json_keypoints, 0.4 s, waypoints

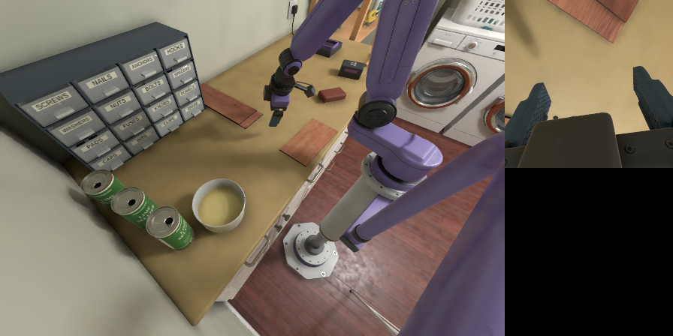R 412 77 71, 32 -14 -94, 74 -58 34, 94. Camera 35 493 501, 44 -38 -82, -65 -76 0
{"arm": {"points": [373.2, 93.5, 183.0, 369.4, 109.9, 51.2, 453.9, 43.9, 89.8]}}

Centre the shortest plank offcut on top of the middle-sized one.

{"arm": {"points": [323.7, 51.4, 182.6, 314.1, 89.4, 55.6, 366.1, -10.5, 73.0]}}
